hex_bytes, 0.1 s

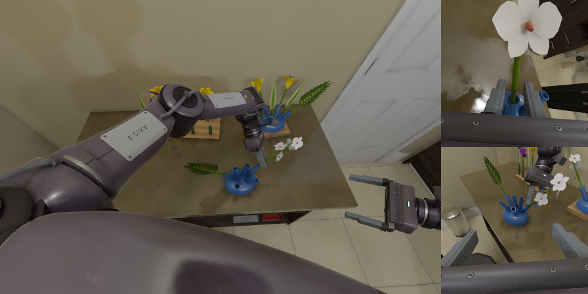R 370 498 165, -83 37 42, 45 0 89, 110. L 170 631 345, 37 72 -59, -35 -48 -80, 26. Base. Camera 746, 0 83 55, 100 0 0

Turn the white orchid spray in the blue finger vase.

8008008008008008000008097FF7F97FA7F47F7EDF800800800
